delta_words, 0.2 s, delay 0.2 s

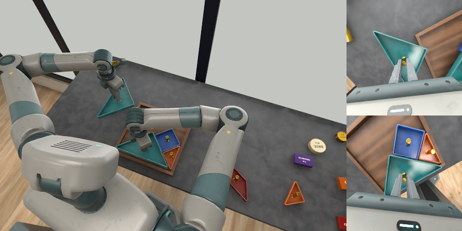R -137 965 401, 0 100 1, 46 1 -89, 15. L -286 936 657, 0 100 0, 77 0 -64, 15. Base. Camera 1846, 0 86 51, 100 0 0

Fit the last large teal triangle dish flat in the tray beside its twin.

R left 1 down 10 near 1 ccw 1 close 15 L up 1 tipaway 0 close 15 B500500500
